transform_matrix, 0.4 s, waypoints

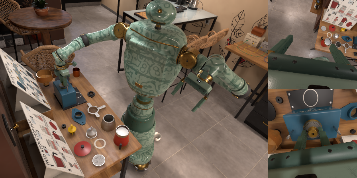R 410 -438 162, 0 0 -100, 22 98 0, 35. L 378 342 463, 62 -22 -75, -29 -96 4, 110. Base. Camera 1052 425 1005, -69 -35 -63, -54 83 14
right matrix: -0.976 0.216 0.000 0.410 0.216 0.976 0.003 -0.438 0.000 0.003 -1.000 0.162; gripper: 0.035
left matrix: 0.729 -0.292 0.619 0.378 -0.194 -0.955 -0.224 0.342 0.657 0.043 -0.753 0.463; gripper: 0.110
base: 0.000 0.000 0.000

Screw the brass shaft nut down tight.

right matrix: -0.737 -0.675 -0.002 0.411 -0.675 0.737 0.004 -0.438 -0.001 0.005 -1.000 0.163
left matrix: 0.730 -0.292 0.618 0.377 -0.193 -0.955 -0.223 0.343 0.656 0.044 -0.753 0.464
base: 0.000 0.000 0.001
